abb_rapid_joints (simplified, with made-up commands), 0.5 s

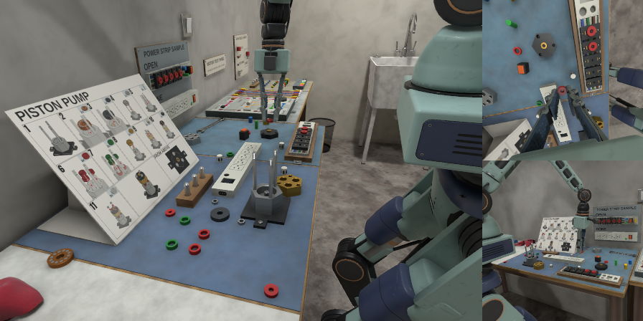R joints 19 40 -17 108 26 42 27, 424 -215 112, -2 14 -99, -99 -16 -1, 20. Torso joints 362. Base. Camera 158 589 368, 37 -82 -44, -92 -40 -3
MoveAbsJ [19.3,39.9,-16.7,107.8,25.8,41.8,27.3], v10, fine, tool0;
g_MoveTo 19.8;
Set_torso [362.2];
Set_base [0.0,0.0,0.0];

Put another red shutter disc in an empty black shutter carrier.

MoveAbsJ [30.5,39.7,-16.1,115.2,27.3,35.8,15.3], v300, fine, tool0;
g_MoveTo 12.4;
